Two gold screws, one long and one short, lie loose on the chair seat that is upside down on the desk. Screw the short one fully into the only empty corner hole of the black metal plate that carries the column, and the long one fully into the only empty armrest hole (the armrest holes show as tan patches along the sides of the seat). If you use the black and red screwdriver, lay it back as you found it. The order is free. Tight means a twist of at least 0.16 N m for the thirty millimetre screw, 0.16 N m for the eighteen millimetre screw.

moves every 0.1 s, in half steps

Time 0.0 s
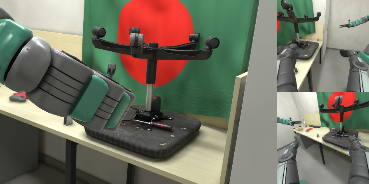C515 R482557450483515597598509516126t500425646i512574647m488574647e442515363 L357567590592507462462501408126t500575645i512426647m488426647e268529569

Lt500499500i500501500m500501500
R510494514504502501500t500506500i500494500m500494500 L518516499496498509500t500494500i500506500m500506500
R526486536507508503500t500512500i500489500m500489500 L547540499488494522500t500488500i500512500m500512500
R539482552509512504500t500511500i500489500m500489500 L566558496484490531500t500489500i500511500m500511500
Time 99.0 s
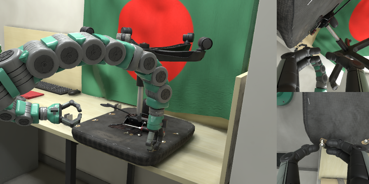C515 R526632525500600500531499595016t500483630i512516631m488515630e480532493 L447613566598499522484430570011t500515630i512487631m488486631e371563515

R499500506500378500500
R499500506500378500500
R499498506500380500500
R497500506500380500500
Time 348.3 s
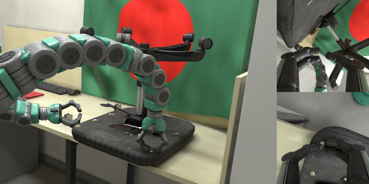C515 R525635527500600500400500506010t500486629i512514631m488513631e480534495 L447613566598499522484430570011t500515630i512487631m488486631e371563514

R496500501500428500500t500501500i500495500m500495500
R498500502500484500500t500499500i500495500m500495500
R502500500500552500500i500499500m500495500
R506498501500600500500t500501499i500499499m500500499
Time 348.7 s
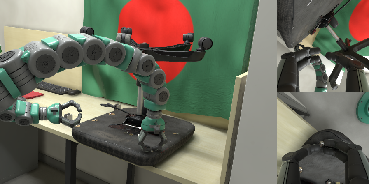C515 R524635527500600500401500488006t500486630i512510631m488507631e480534495 L447613566598499522484430570011t500515630i512487631m488486631e371563514

R508498500500624500500t500506497i500496497m500498498
R506500499500626500500t500510494i500492495m500495496
R507500497500626500500t500511493i500490494m500493496
R506500499498628500500
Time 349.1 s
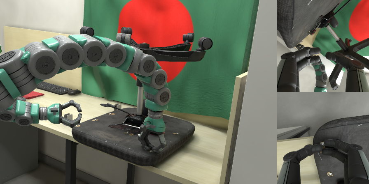C515 R525635526499600500427499569000t500493626i512509631m488503627e481534495 L447613566598499522484430570011t500515630i512487631m488486631e371563514

R509498498498628498500t500506497i500489494m500495498
R511498496500628498500t500505499i500490495
R511496496500600498500m500495499
R511496496500552500500t500505498i500492496m500494498 L500500500
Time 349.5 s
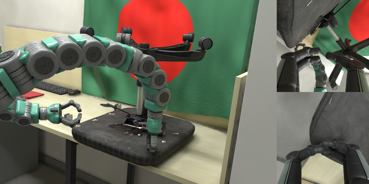C515 R525635526499600500497500600000t500496625i512505629m488502627e480534494 L447613566598499522484430570011t500515630i512487631m488486631e371563514

Rt500505498
Rt500506497i500492495m500494497
R500500500500500500500m500494497
Ri500491495
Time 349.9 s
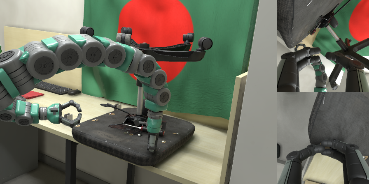C515 R525635526499600500510500599000t500496626i512503630m488501628e480534494 L447613566598499522484430570011t500515630i512487631m488486631e371563514

Rt500506497
L500500500
R500500500
hold
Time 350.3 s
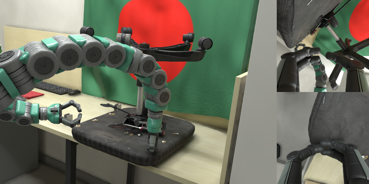C515 R525635526499600500510500600000t500496626i512501629m488501628e480534494 L447613566598499522484430570011t500515630i512487631m488486631e371563514

Rt500503498i500497497m500497498
R500500500t500495501i500506500m500506501
R504500501t500488503i500513501m500513502 L500500500
R508500502500498498500t500487504i500513502m500514502
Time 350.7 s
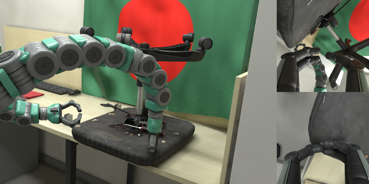C515 R526635526499600500510500600003t500490627i512509629m488509630e481535494 L447613566598499522484430570011t500515630i512487631m488486631e371563514

R506500501500466498500t500490503i500510501m500510501
R502500502500424498500i500504501m500504501
R499500506500396500500t500499500m500501500
R499500506500390500500
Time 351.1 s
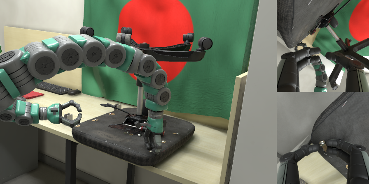C515 R526635527500600500457500590016t500483629i512516631m488516631e481535495 L447613566598499522484430570011t500515630i512487631m488486631e371563514

R497502504500390500500t500501500
R495500503500390500500
R495500503500390500500
R496500501500390500500
